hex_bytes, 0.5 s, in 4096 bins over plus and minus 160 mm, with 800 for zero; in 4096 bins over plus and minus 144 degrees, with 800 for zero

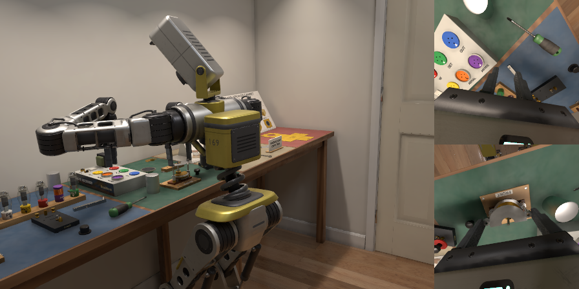R -168 399 1547, 4 100 -3, -61 0 -79, 100. L -401 354 1381, 0 100 0, -13 0 -99, 34. Base. Camera 501, -1 21 98, 100 4 0

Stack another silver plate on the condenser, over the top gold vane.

8008058358008008002A6800800800800800800B04800800800
